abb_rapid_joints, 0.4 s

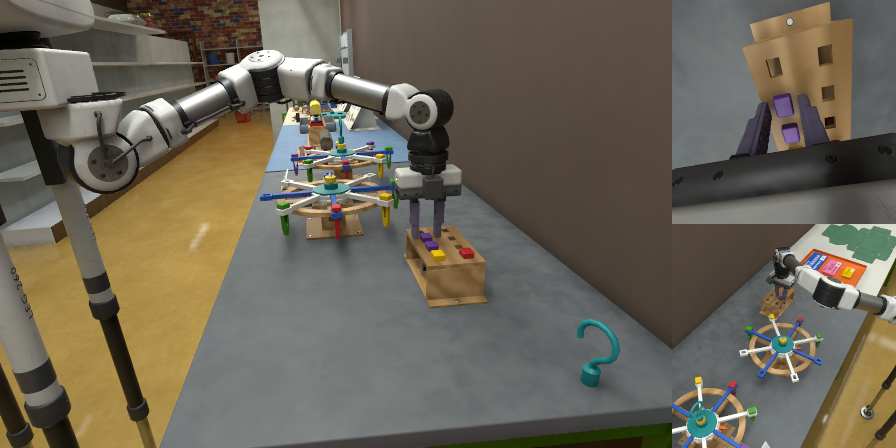R joints -31 109 104 86 70 78 -132, 803 -100 90, 0 1 -100, 99 -15 0, 31. Torso joints 606. Base. Camera 497 -791 402, 18 92 -36, 98 -21 -6
MoveAbsJ [-31.4,109.3,104.4,86.2,69.6,78.1,-131.8], vmax, fine, tool0;
g_MoveTo 30.9;
Set_torso [606.4];
Set_base [0.0,0.0,0.0];

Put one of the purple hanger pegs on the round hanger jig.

MoveAbsJ [-31.5,108.9,104.6,86.3,69.8,77.7,-131.8], vmax, fine, tool0;
